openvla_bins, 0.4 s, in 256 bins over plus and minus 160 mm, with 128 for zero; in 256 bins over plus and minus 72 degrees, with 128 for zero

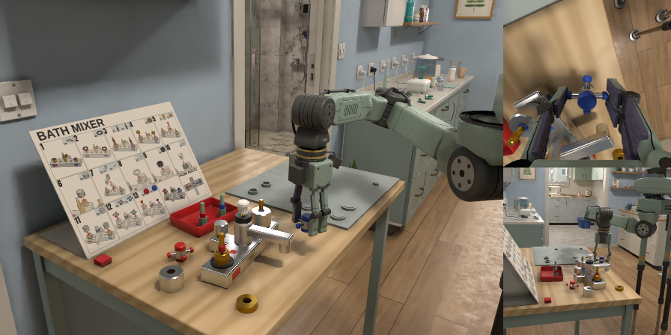R 123 118 922, -1 94 34, 57 28 -77, 56. Base. Camera 495, 0 -94 -34

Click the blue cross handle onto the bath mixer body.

91 82 132 128 102 119 101 128 128 128
